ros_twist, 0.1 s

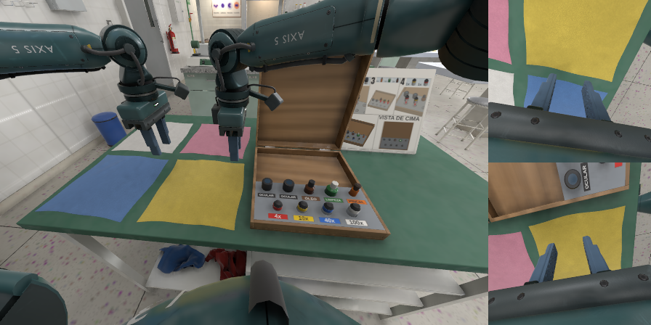R 447 63 939, 0 0 -100, -100 -1 0, 41. L 444 259 944, 0 1 -100, -100 1 1, 41. Base. Head 6 40. Camera 114 9 1182, 76 7 -64, 10 -100 0

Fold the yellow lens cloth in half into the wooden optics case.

right_twist: {linear: {x: 0.000, y: 0.000, z: 0.000}, angular: {x: 0.00, y: 0.00, z: 0.00}}
right_gripper: {position: 0.041}
left_twist: {linear: {x: 0.000, y: 0.000, z: 0.000}, angular: {x: 0.00, y: 0.00, z: 0.00}}
left_gripper: {position: 0.041}
cmd_vel: {linear: {x: 0.000, y: 0.038}, angular: {z: -0.01}}
head: {pan: 0.00, tilt: 0.00}
